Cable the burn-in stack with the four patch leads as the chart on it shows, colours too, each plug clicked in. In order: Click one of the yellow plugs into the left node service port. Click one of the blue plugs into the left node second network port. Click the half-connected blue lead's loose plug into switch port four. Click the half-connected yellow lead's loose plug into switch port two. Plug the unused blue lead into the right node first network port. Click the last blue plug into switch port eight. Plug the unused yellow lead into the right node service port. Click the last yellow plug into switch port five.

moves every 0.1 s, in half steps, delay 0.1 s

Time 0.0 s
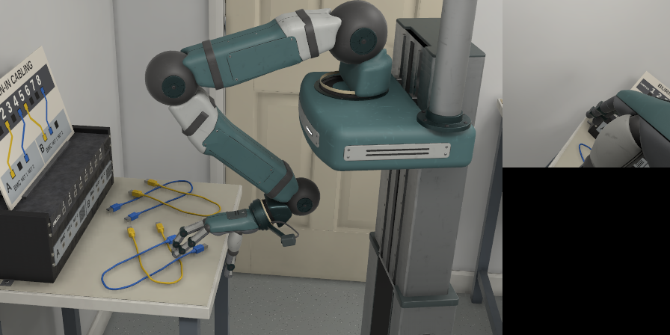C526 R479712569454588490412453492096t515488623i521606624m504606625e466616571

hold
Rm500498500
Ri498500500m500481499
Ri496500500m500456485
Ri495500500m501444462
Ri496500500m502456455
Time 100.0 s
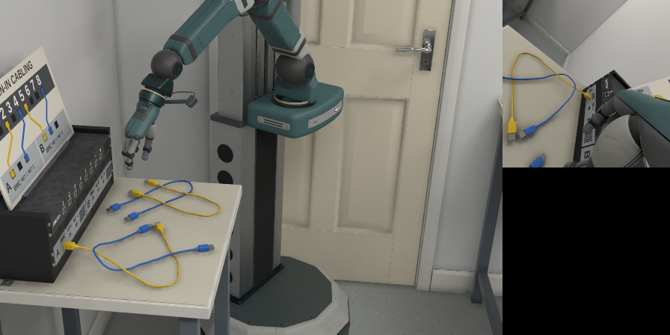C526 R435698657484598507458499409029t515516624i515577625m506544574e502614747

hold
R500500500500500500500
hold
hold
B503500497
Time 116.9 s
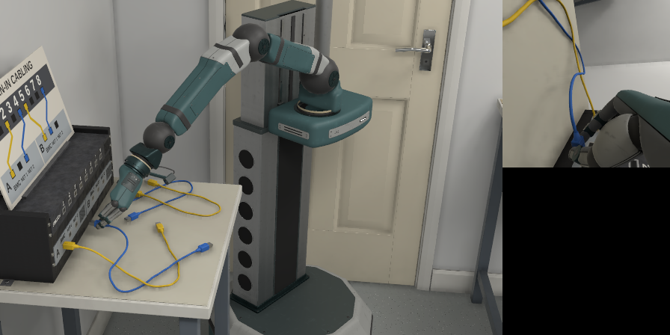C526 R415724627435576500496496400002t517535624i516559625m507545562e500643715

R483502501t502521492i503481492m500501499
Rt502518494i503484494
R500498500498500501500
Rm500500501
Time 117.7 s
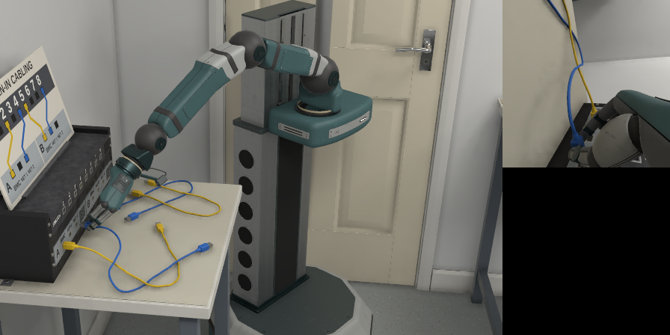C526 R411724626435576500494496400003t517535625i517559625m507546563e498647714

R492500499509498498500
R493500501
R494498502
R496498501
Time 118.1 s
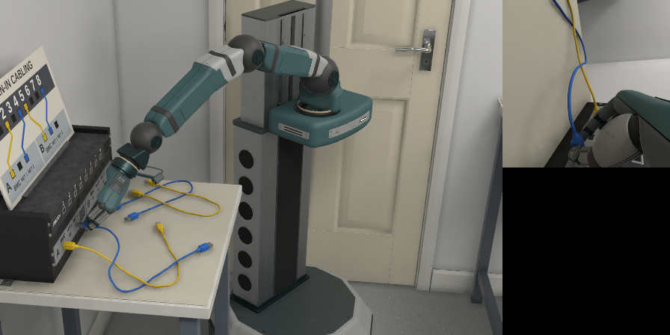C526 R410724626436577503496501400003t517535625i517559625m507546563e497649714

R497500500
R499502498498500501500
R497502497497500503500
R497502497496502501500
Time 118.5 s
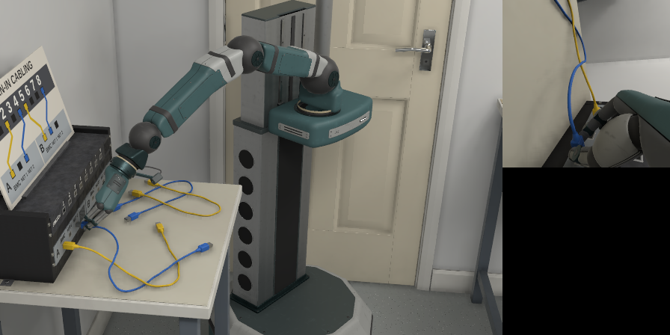C526 R409724626436577503496500400003t517535625i517559625m507546563e497650714

R499502498491502502500
R499502498491502505500t502520492i502481492
R497500500493502503500t502524490i502478490
R498498501496502501500t502528488i503474488
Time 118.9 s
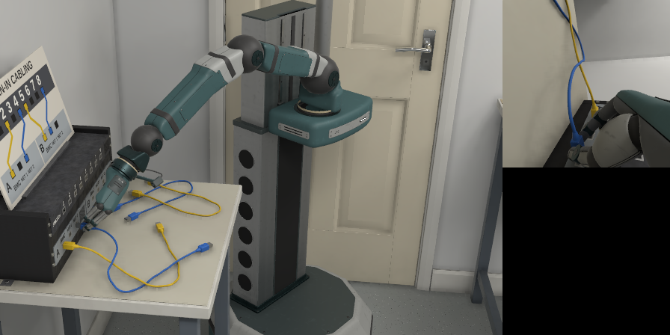C526 R408725626434576500494495400003t518535625i517559625m507546563e497649714

R497496503502500499500t502531485i502470485
R498498504507498497500t505529486
R494496505515496496500t507530486
R491494505518494493500t508533483i505468482
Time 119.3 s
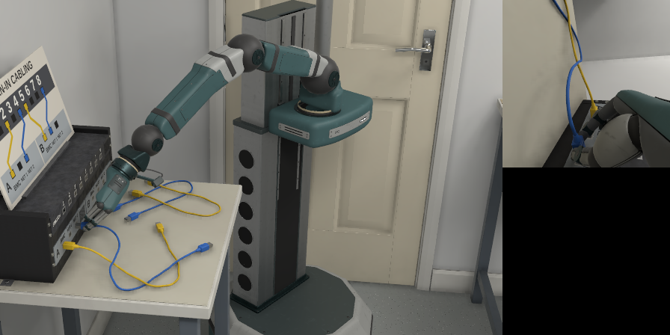C526 R409724626435576501494496400001t514536624i517559625m507546563e497649714

R491496502516496495500t508537480i507465480
R490500503509498495500
R490504503494504502500t506537480
R488504504481508508500
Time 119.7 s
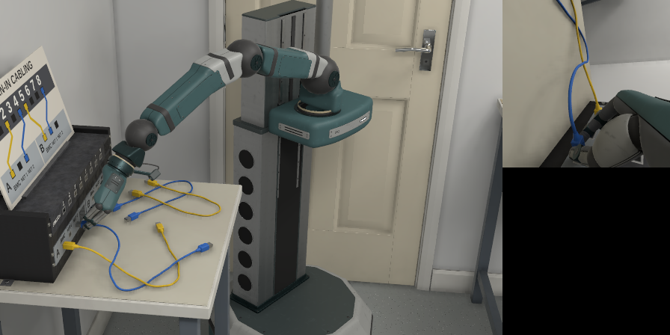C526 R408724626438578507497507400001t517536624i516559625m507546563e496652713

hold
R495498504500500500500
R495498504504498499500
hold
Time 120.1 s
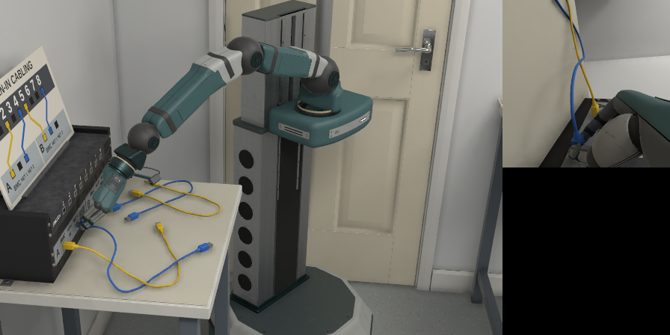C526 R407724626436577503494500400001t518536624i516559625m507546563e496651714

Rt503536481
hold
R495500504
R495500504502500499500
R498500504
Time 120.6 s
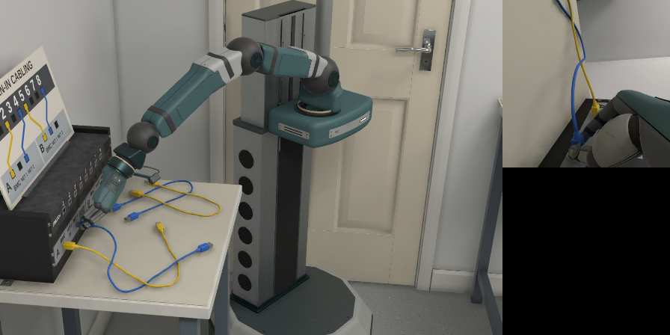C526 R407724626436577504495501400001t518536624i516559625m507546563e496651714

R498502504496502501500
R497502505490504503500
R498502507488504504500
R495500507493504503500
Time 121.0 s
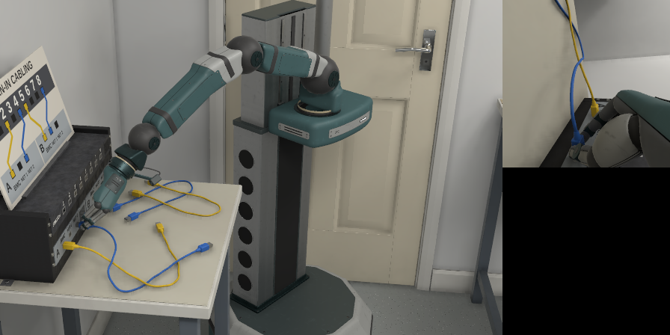C526 R407724627436576502494498400001t518536624i516559625m507546563e496650714

R493500503506498498500
R491498502521494494500
R491498502527490489500
R494498502525492490500
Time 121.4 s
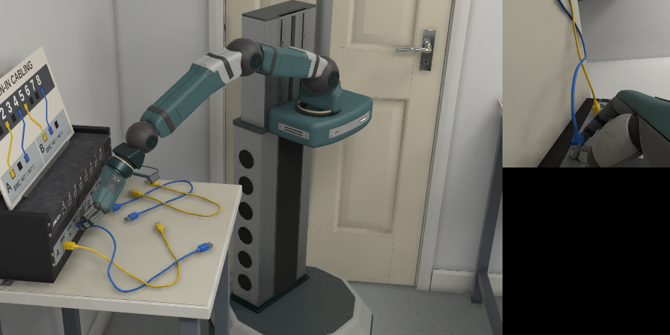C526 R407724627436577504495502400001t517536624i516559625m507546563e496651714

R497498503510496497500t503536481
R497500505494502502500
R497500505488506504500
R497502505488506504500
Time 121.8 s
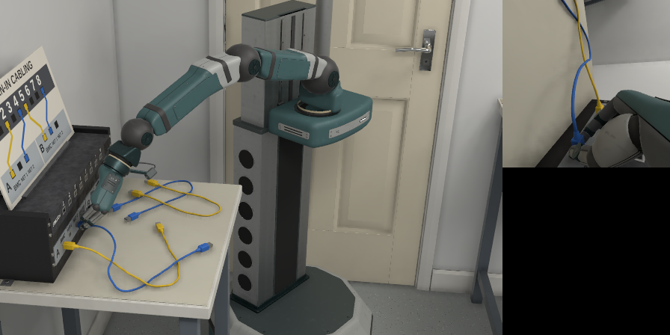C526 R407724627438578508498508400001t518536624i516559625m507546563e495655713

R497500505493504503500
hold
R495500504t502536481
hold
Rt501528487i506472486
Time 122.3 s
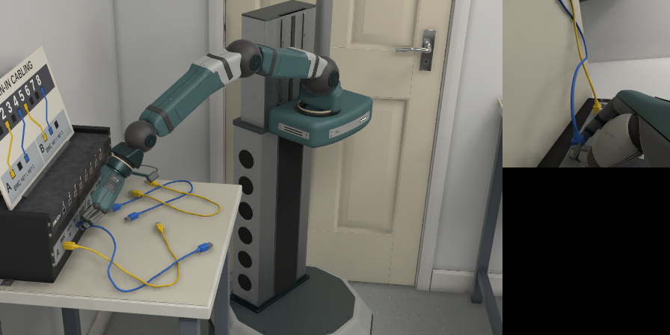C526 R407724627437577506496504400001t518536624i516559625m507546563e496652714

R498500504500500500500t500510497i502490497
R503500503t500499500i500501500
Rt501497500i500503500
Rt501496500i500504500
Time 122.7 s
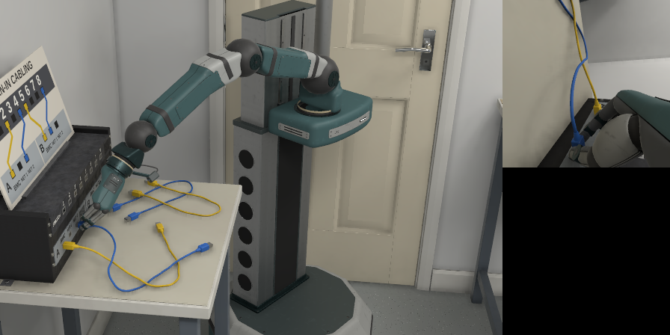C526 R407724627437577505496504400004t517535624i516561625m507546563e496652714

hold
R501500502i500502500
R512500498500498500500t500497500m500500501
R522502495t498497500i499499500m500499505
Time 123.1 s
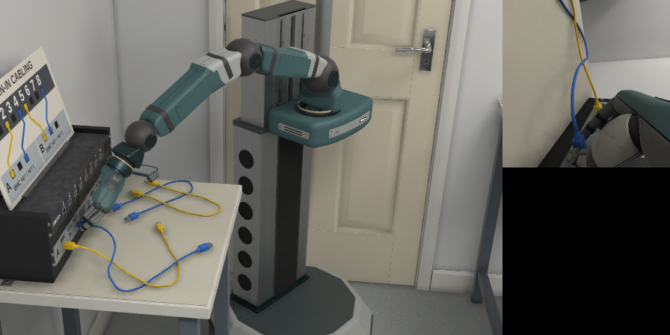C526 R407724627437577505496504400009t518532624i516565625m507546563e496651714

R528504493500496500500t498498500m500499506
R526506494t498499500i500499500m499498508
R516502497m499500504
Rt499500500
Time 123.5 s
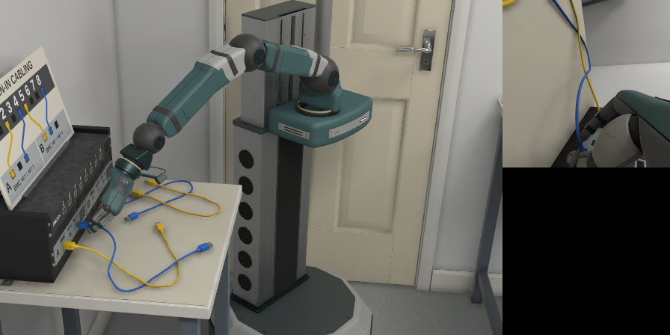C526 R413725626437577504498504400010t516529624i515564625m506544570e498648713

Rm500500502
Rm500499504
Rt500505500i500495500
Rm500500502
Ri500495500
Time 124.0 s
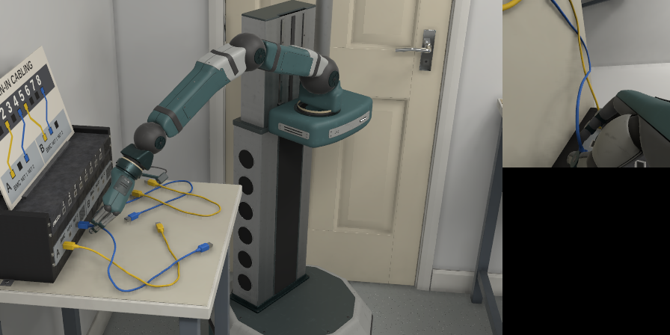C526 R413725626437577504498504400009t515529624i516564625m506543573e498648713

Rt500504500i501495500
Rt500504500i501495500
Ri500495500
Rt499504500i500494500
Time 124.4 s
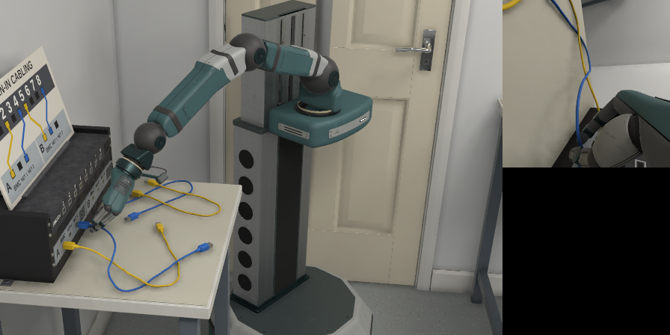C526 R413725626437577504498504400000t516536624i516557626m506543574e498648713

Rt499504500i500494499
Rt500505500i501494499
R500500500t499506499i501493498
Rt500504499i501497499
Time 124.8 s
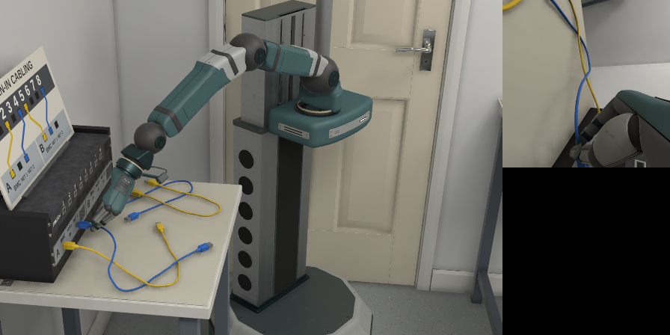C526 R413725626437577504498504400000t516538625i516554626m506543574e498648713

Rt500508497i501491497m500500499
Rt500512496i502487496m500500497
Rt501515495i503484494
Rm500500497
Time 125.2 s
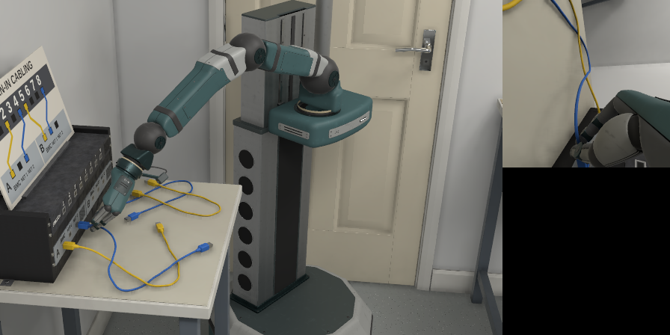C526 R413725626437577504498504400000t516539625i516553626m506543573e498648713

Rm500500497
Rm500500497
R499500498m500500497
R497500500m500500497
R493500501t499514495m500500497
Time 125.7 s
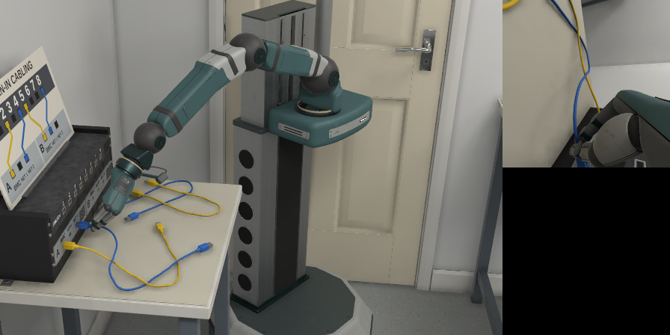C526 R413725626437577504498504400000t517539625i518552626m506544569e498648713

R490500500m500500497
R488500502m500500497
R484500503500502500500m500501498
R483500504m500501498
